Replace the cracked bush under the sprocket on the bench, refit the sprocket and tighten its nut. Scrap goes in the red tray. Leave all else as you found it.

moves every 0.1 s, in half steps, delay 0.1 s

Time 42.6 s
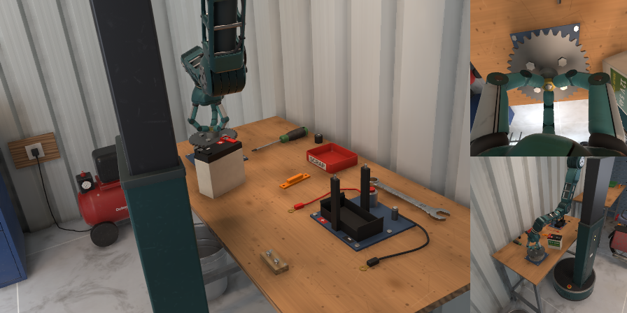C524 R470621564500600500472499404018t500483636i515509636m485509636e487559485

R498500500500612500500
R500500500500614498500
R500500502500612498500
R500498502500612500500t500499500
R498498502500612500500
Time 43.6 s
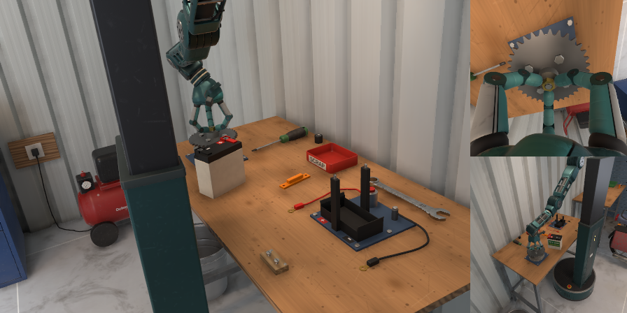C524 R469621565500600500408500538023t500480636i517510636m483510636e475538514

R500500500500498500500t500502500i499499500m502499500
R500500500500496500500t500505500i496497500m504497500
R500500500500492500500
R500502500500482500500t500499500i499500499m501500499
R500502500500448500500t500501498i497498497m503498497
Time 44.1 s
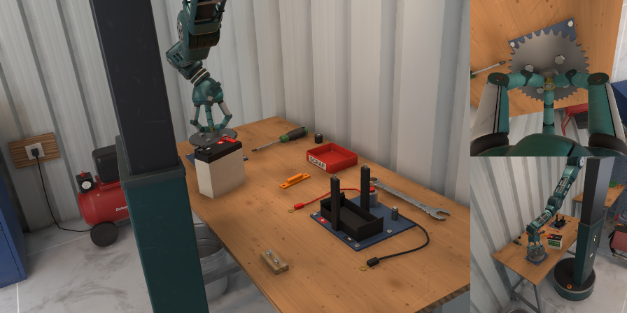C524 R470621565500600500406500534018t500483637i515509637m485509637e475538514

R500502500500412500500t500504497i494497495m506496495
R500500500502392500500t500505497i493496496
R500498500502388500500t500505497i493496496m506496496
R500498500500386500500
R500500500500388500500i493496495
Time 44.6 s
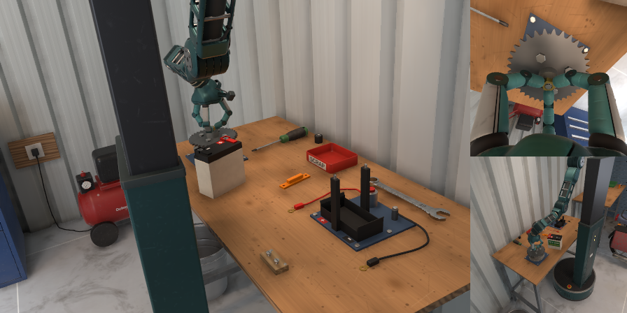C524 R469621565500600500412500453016t500483635i514508636m486508635e479551498

R500500500500388500500
R500500500502388500500
R500500500502394500500
R500500500502400500500
R500498502502430500500
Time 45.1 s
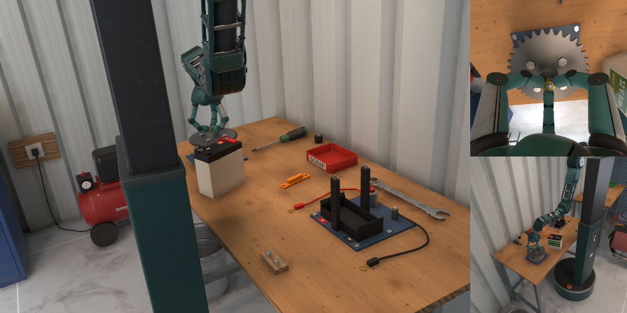C524 R469621564500600500491500400016t500483635i514508636m486508635e487559485

R500498502502468500500
hold
hold
R500500502500508500500i494496496
R500500502500518500500t500502499i497498498m503498498
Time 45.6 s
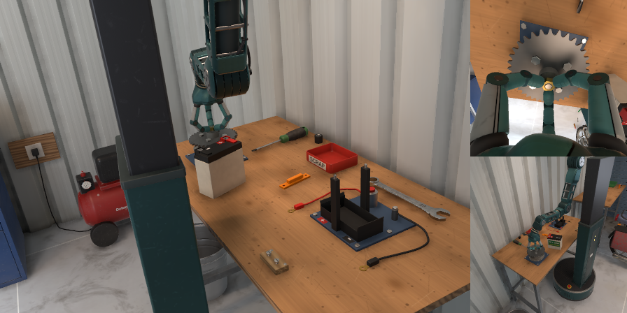C524 R469621564500600501514501401016t500483635i514508636m486508635e490560483

R500500500498550500500t500499500i500500501m500500501
R500500500498582500500i501501500m499501500
R500500500500602500500t500498500i502501500m498501500
R500500500500610500500t500498500
R500500500500614500500i501501500
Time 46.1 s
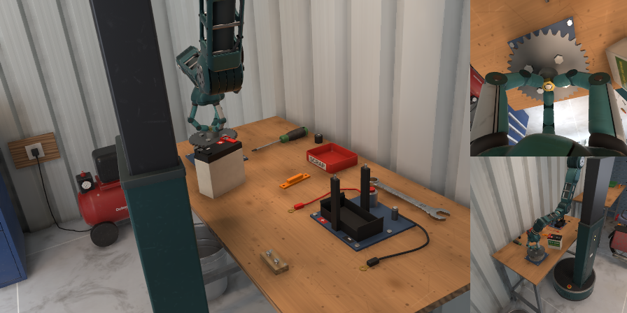C524 R470621564499600500453500412020t500481635i516509636m484509636e486558486

R500500502500614498500
R500500502500612498500
R498498502500612500500m499500500
R498498500500612500500i501501500
R500498500498610500500t500499501
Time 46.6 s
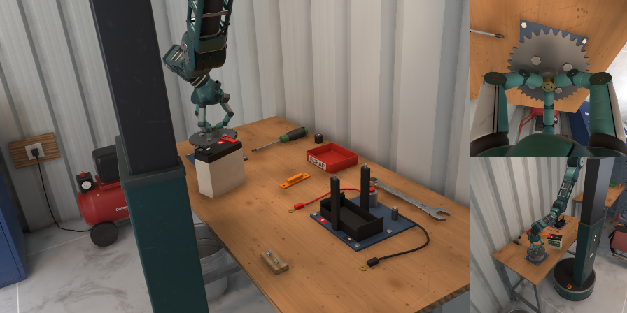C524 R469621565500600501400500494022t500481635i516509636m484509636e477548502

R502498500498576500500
R502498500500532500500
hold
Rm499500500
R500500498t500502500i499499500m501500500
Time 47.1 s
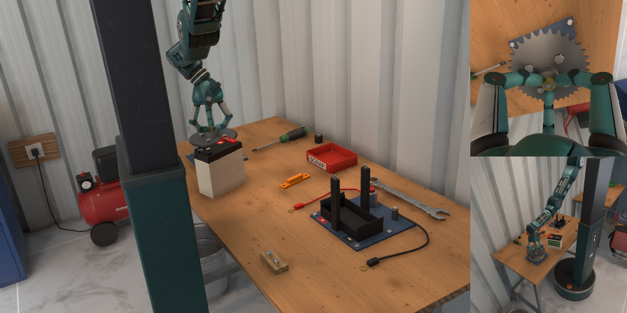C524 R470621565500600500407500538023t500480636i517510636m483510636e475538514

Rt500505500i496498500m504498500
R500500500500498500500
R500500502500494500500t500504500i496498500m504498500
R500500500500488500500t500500499i499499499m501499499
R500500500500456500500t500502497i496498496m504498496
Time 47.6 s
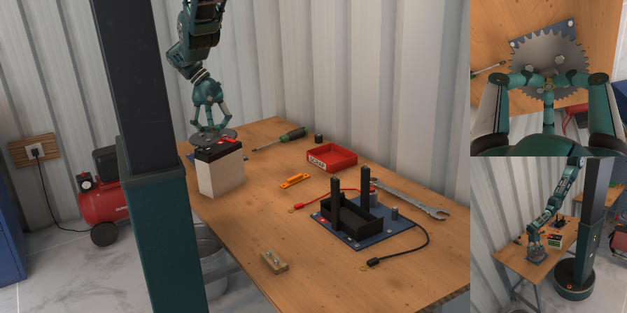C524 R470621565500600500406500535017t500483637i515509637m486508637e475538514

R500500500500416500500t500505496i493496495m507496495
R500500500500394500500i494496495m506496495
R500498500500388500500
R500498500500388500500
R500500500502388500500
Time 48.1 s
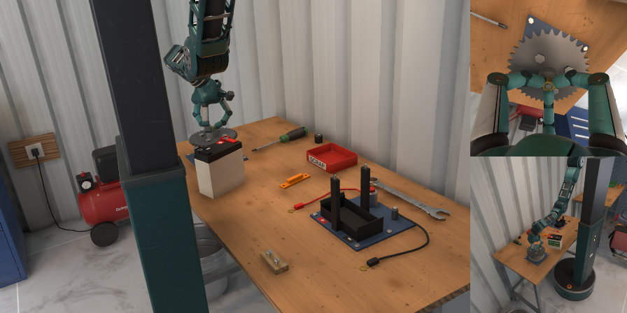C524 R469621565500600500410499456016t500484635i514508635m486508635e479551499

R500500500502388500500
R500500500500388500500
R500500500500392500500
R500500500502398500500
R500498500502424500500
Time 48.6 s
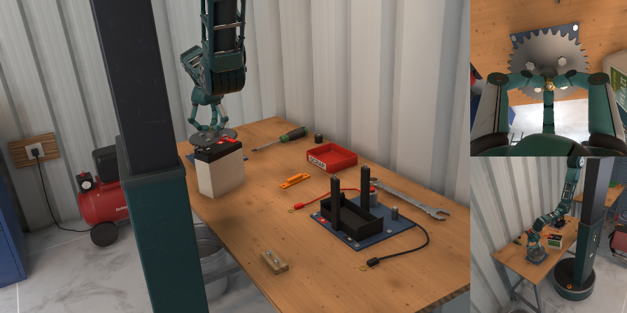C524 R469621564500600499488499401016t500484635i514508635m486508635e487559485

R500498502502460500500
hold
hold
hold
R500500500500508500500t500502499i497498498m503498498
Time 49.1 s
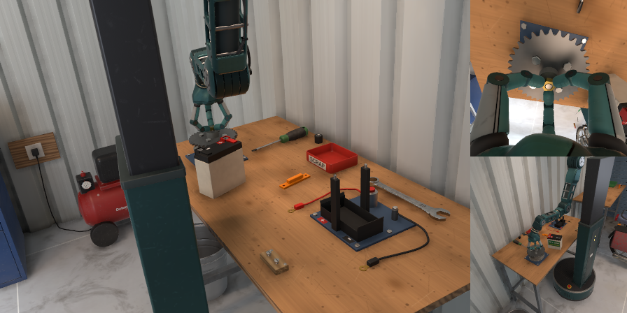C524 R469621565500600500514500401016t500484635i514508635m486508635e490560483

R500500500500518500500t500499500i499500500m501500500
R500500500498550500500i501500500m499500500
R500500498498582500500t500498500i502501500m498501500
R500500500500602498500t500498500
R500500500500610498500
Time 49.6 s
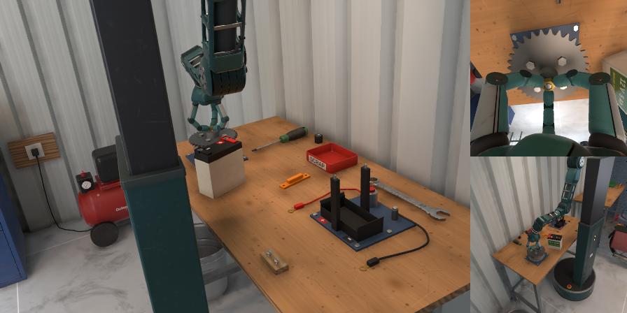C524 R470621564500600500471500404019t500482636i516509635m485509635e487559485

R498500500500612500500
R500500502500612500500
R500500502500612500500
R500498502500612500500m499500500
R498500500500612500500t500499501i501501501m499501501
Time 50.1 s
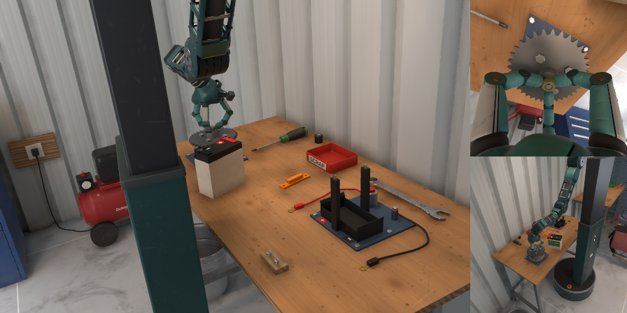C524 R469621565499600500403500474021t500481636i516509635m484509635e479551498

R500498500500610500500
R502498500498576498500
R502498500498532498500
hold
hold
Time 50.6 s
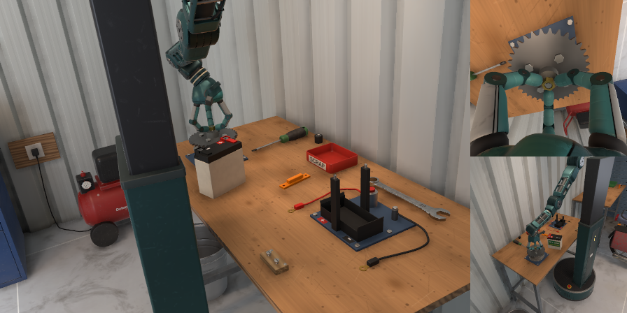C524 R469621565501600500407501538023t500480637i517510636m483510636e475537514

Rt500502500i499499500m501499500
R500500500500496502500t500505500i496498500m504498500
R500500500500492502500t500505500
R500500500500484500500t500500499i499500500m501500500
R500500500500448500500t500501498i498499498m503498498
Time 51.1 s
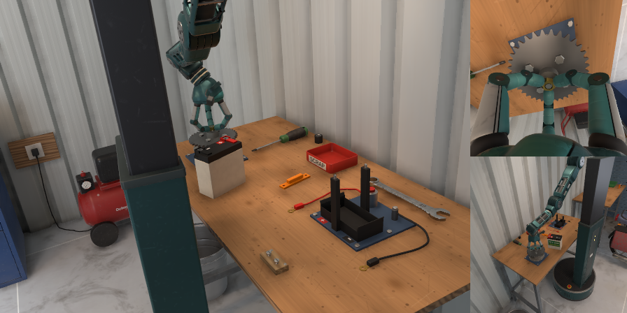C524 R470621565500600500406500534017t500483637i515509637m485509637e475538514

R500500500500410500500t500504496i494497495m506497495
R500500498502392500500t500506496i492496494m507496494
R500500500502388500500i493496495m506496495
R500498500500388500500t500506498i493496496m507496496
R500498500500388498500
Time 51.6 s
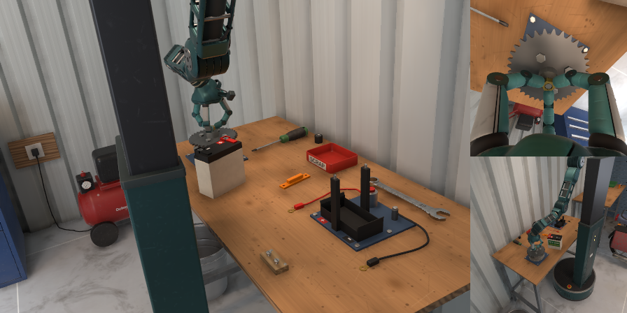C524 R469621565499600500412499453016t500483635i514508635m486508635e479551498

R500500500502388500500t500506497
R500500498502388500500i492495495
R500500498500394500500
R500500500500400500500
R500500500502430500500
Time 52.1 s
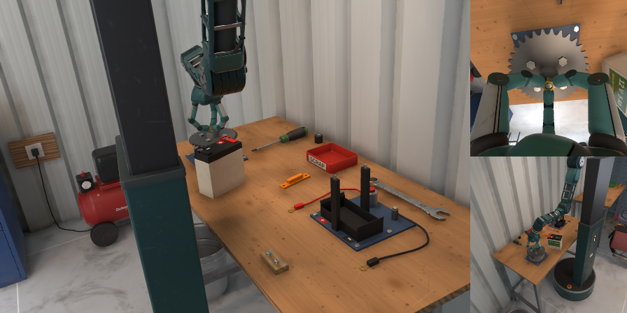C524 R469621565500600499491499400016t500484636i514508636m486508636e487559485

R500500500502468500500
hold
hold
R500500500500506500500t500505497i493496495m506496496
R500500500500518500500t500502499i497498498m503498498
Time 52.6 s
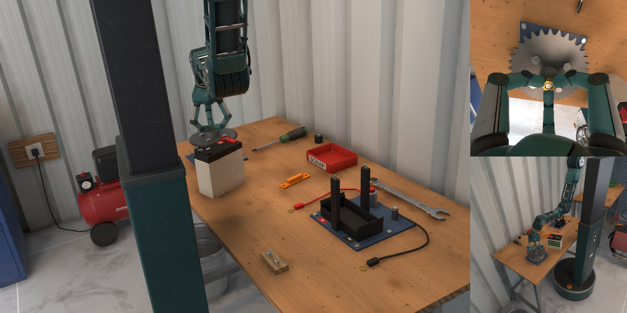C524 R469621565500600500514500401016t500484636i514508636m486508636e489560483

R500500500500548500500t500499500i500500501m500500501
R500500500500580500500i501501500m499501500
R500500500500600500500t500498500i502501500m498501500
R500500500500608500500t500498499i502501499m498501499
R500500500500608500500t500498500i502501500
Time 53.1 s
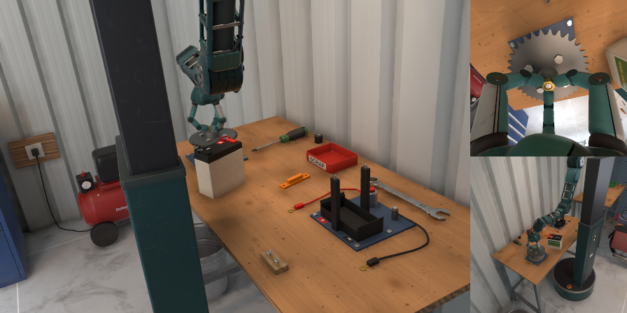C524 R470621564500600500454500411020t500482636i516509636m485509636e486559486

R500500502500606500500m499501500
R500500502500574498500t500499500
R500498502500532498500
hold
hold
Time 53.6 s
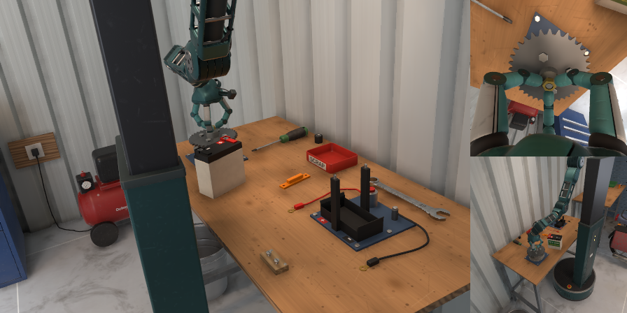C524 R470621565501600500411501455023t500480636i517510636m483510636e479552497

Rt500502500i499499500m501500500
R500500500500496502500t500505500i496498500m504498500
R500500500500492502500
R500500498500484500500t500499500i499500500m500500501
R500500498500452500500t500500499i498499498m502499498
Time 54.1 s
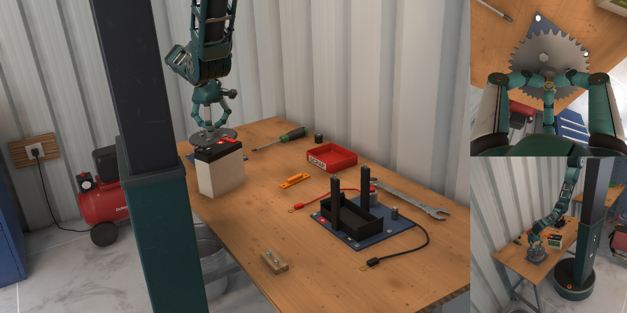C524 R470621565500600500413500451017t500484636i515509637m486508636e480553496

R500502500500416500500t500503497i495497496m505497496
R500500500500396500500t500505497i493496495m507496495
R502498500502400500500t500505497
R502498500502436500500
hold
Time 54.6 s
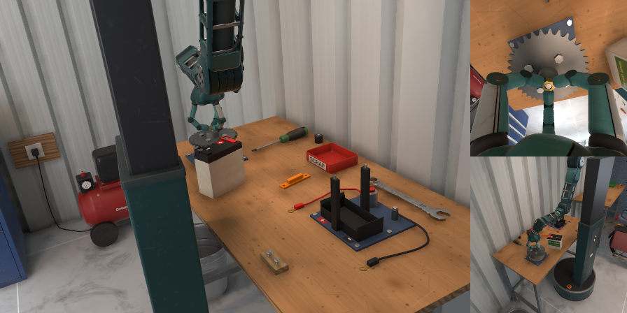C524 R469621564500600500469500405016t500483635i514508635m486508635e486558486

hold
R500500500500500500500t500503499i495497497m505497497
Rt500502499i496498498m503498498
R500498500
R500490500
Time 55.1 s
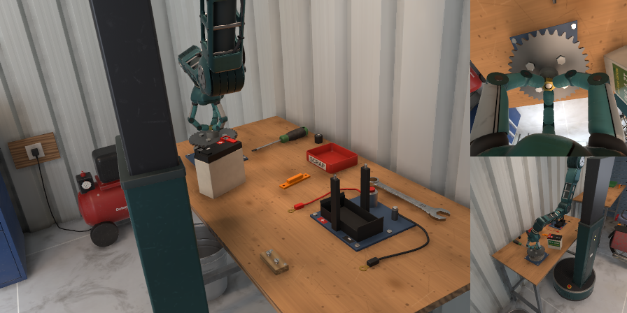C524 R470621565500600500473500404016t500483635i514508635m486508635e487559485

R500480500
R498470496500498500500
R495464488500492500500
R483466469500482500500
R470474449498472500500
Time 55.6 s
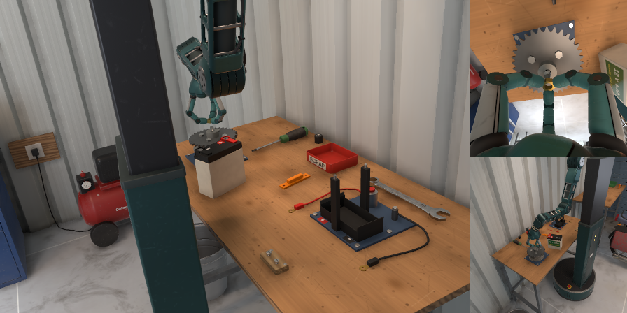C524 R469614563500600501477501403016t500483635i514508635m486508635e487559484

R461486432498466500500
R458496424500464500500
R456510420500464500500t500504498i495497497m505497497
R454526418500464500500t500504497i494496496m505497496
R459552430498468500500t500505497m506496496
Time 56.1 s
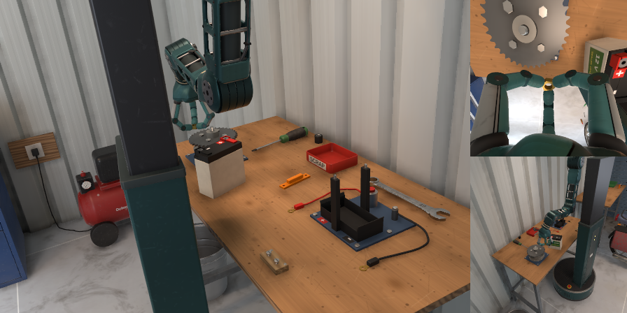C524 R458613544500600501508501400016t500484635i514508635m486508635e490563470

R467574442498472502500t500502499i496497498m503498498
R478592461500476502500
R485598475500480502500t500503498i495497497m504497497
R493588488500484500500t500504498i494496496m505497497
R496568494500488500500t500505497i494496495m506496496
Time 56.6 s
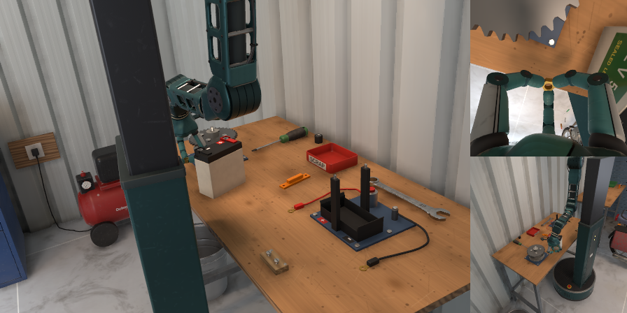C524 R451634532500600500531500405016t500483635i514508636m486508635e493565462

R500548498
R500532500500498502500
R500522500t500503498i495497496m505497497
R500516500t500502499i496497498m503498498
R500508500
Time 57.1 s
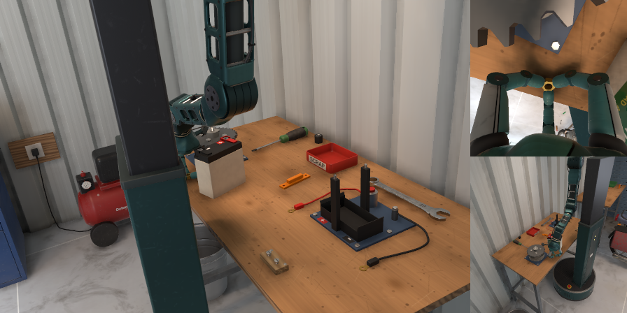C524 R451645532500600500535500406016t500484635i514508635m486508635e492564464

Ri496497497
R500500500
hold
Ri497498498m502498499
Rt500501500i499499500m501499500
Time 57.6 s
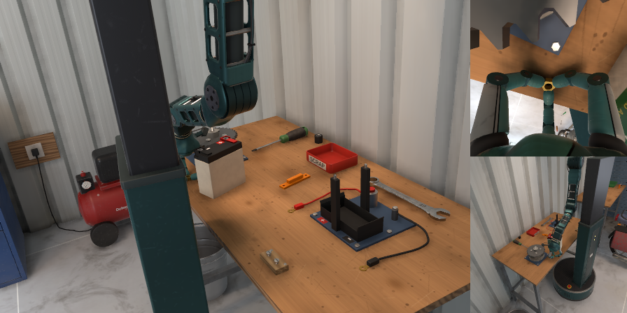C524 R451646532500600500535500406016t500483635i514508635m486508635e491564464

Rt500499500i501500500m499500500
Rt500498500i501501500m499501500
Ri502501499m498501499
Rt500498500i502501500m498501500
Rt500495500i505503500m495503500
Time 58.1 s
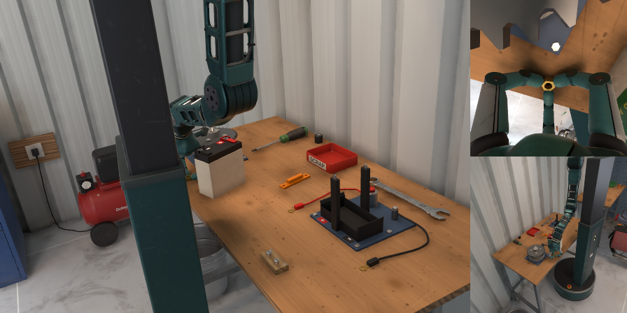C524 R451646532500600500535500406020t500481636i516509635m484509635e491564464

Rt500489502i510506501m490506501
Rt500489502i510506501m490506501
Rt500492501
Rt500496500
Rt500497499
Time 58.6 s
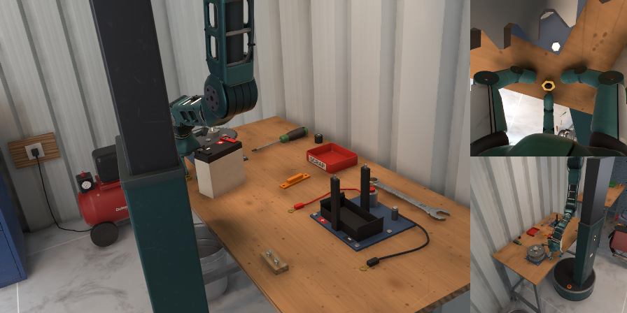C524 R451645532500600500535500406045t500469637i526515637m474515637e491564464

R500496500t500499499
R500482500
R500466500500502500500t500501500
R502440502500506500500
R506420506500510500500
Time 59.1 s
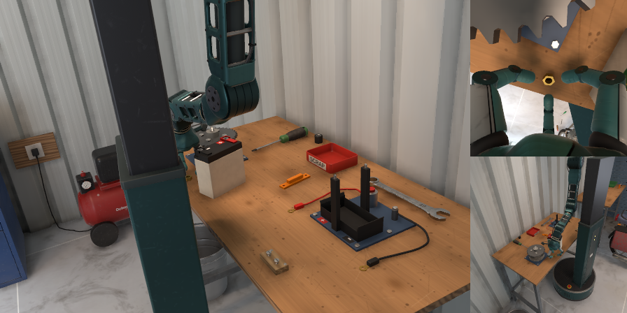C524 R451640532500600500534500406046t500468636i527516637m473516637e492564463

R509404516500514500500
R517398529500516498500
R528408551500520498500
R539430570498520500500
R550458588498522500500
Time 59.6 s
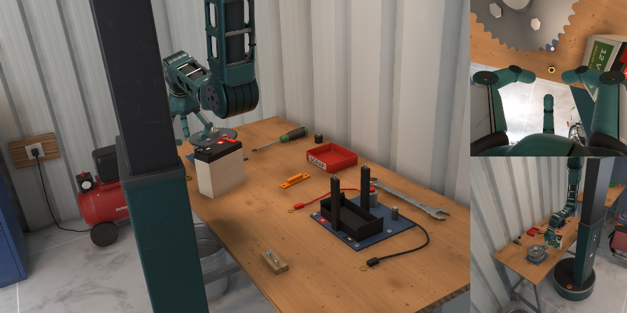C524 R456616540500600501520501402046t500468636i527516637m473516637e492564464

R553484597500522500500
R556510595500524498500
R550528584500522498500
R531544554502514498500
R511554523502506500500
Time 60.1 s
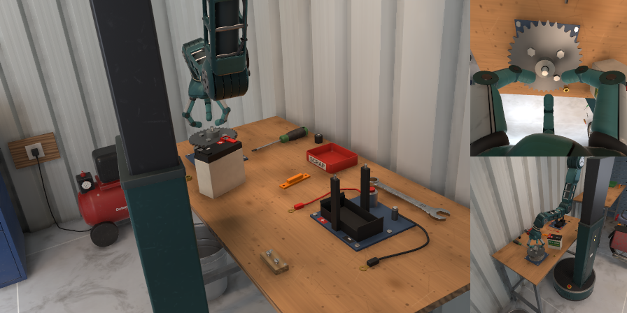C524 R469616564500600499500499400046t500468636i527516637m473516637e489560482

R502548502
R500532498
R500516498
hold
hold
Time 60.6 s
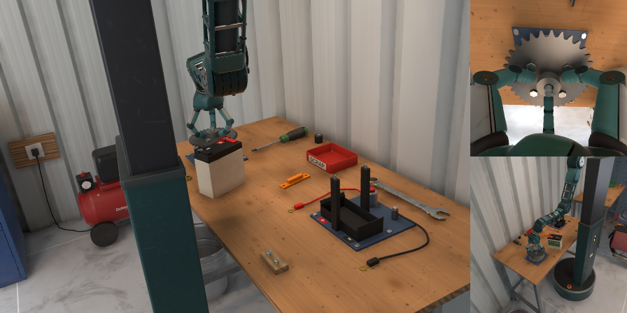C524 R470625565500600500499500400046t500468636i527516636m473516637e488560484

Rt500502500i498499500m503498500
Rt500504500i496498500m505497500
Ri496498500
Rt500505500i496498500m505497500
Rt500504500i496498500m502499500
Rt500504500i498499500m500500499
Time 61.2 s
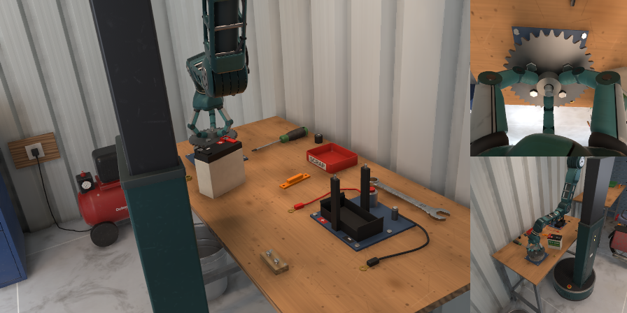C524 R469625565500600500499500400036t500474636i523513637m478513637e488560484

Rt500502498i495497497m506497496
Rt500509494i486492490m516491489
Rt500513492i481489486m521488486
Rt500512493m519489487
Ri482490488
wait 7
R500486500
R500474500
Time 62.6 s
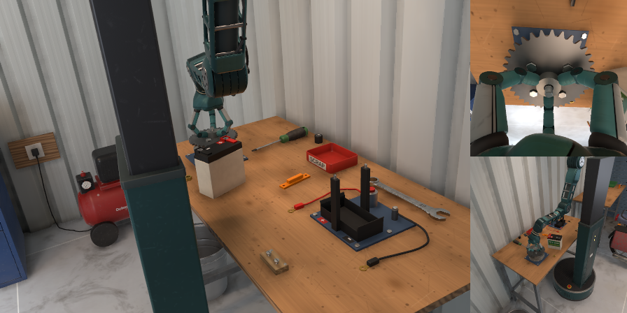C524 R470626565500600500499500400032t500476635i521512636m479512636e488560484

R500458502t500513492i481489486m520489486
R500446498t500515490i479488483m522487483
R506420494500504500500t500517489i476487481m524486481
R517408489500508500500t500517488i475486479m525486479
R547426472500514500500
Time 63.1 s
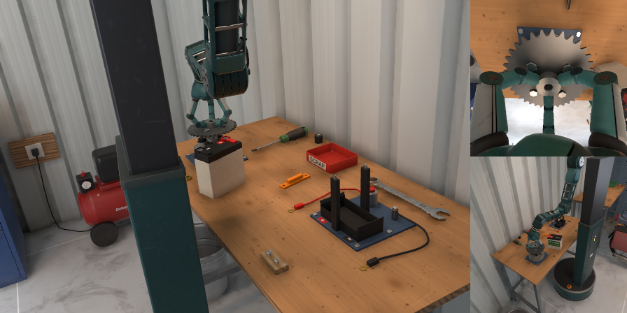C524 R470615564500600500498500400032t500476636i521512636m479512636e489560483

R574460453500520500500
R591484442500524500500
R593494440500524500500
R591506442500520500500
R587522446498518498500
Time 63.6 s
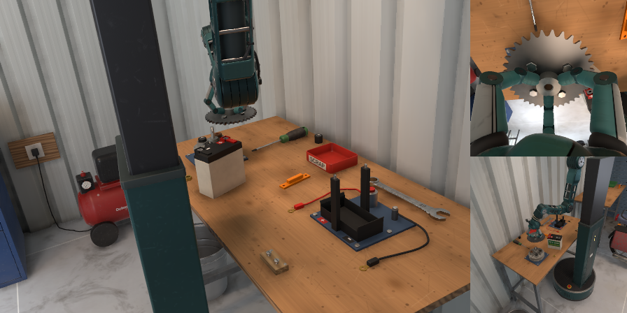C524 R488605553499600501480501402032t500476636i521512636m479512636e495563472

R574544453498516498500
R562566461500514498500
R545584470500512500500
R529592481500510500500
R514584491500508498500
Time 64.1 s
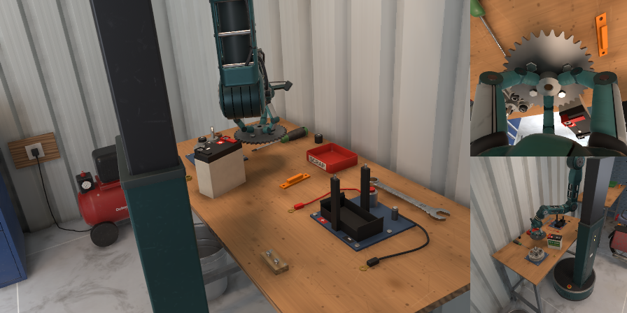C524 R506620542499600500467500406032t500476636i521512636m479512636e497565459

R506570494
R500546500
R500528500
R498516500
R500512498
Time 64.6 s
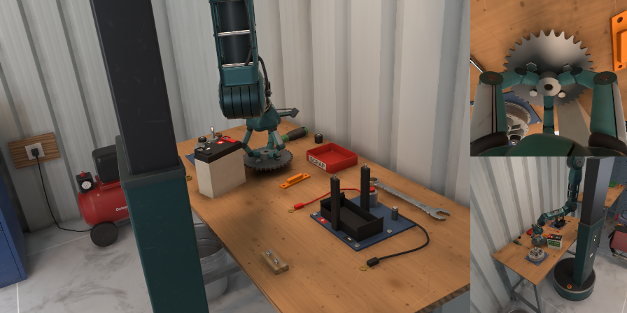C524 R509637541500600500463500407032t500476636i521512636m479512636e497565460

hold
R500498500
R500498500500502500500
hold
hold
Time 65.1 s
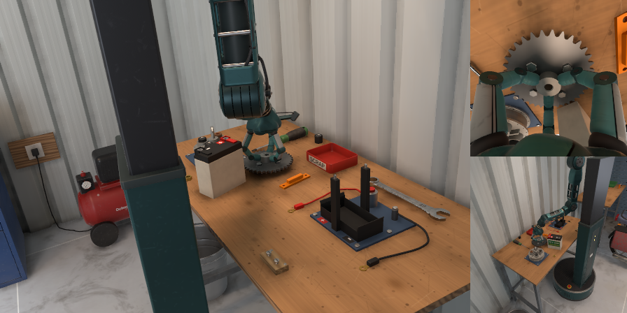C524 R509639541500600500463500407032t500476636i521512636m479512636e497565460

R500494500
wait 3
R500500500t500515490i478488483m522487483
Rt500507496i490494494m510494494
R498502498t500499500i500500501m500500501
Ri501500500m499500500
Rt500498500i501501500m499501500
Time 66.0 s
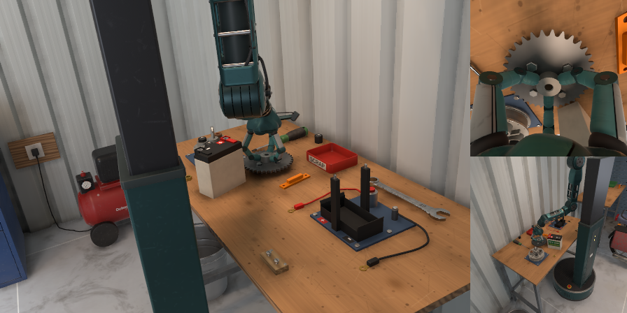C524 R509639541500600500463500407034t500474636i522513637m478512637e497565460

Rt500498500i501501500m498501500
Rt500498500i502501500
Rt500498500
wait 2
R500498500
R500486500t500501500
R500470500
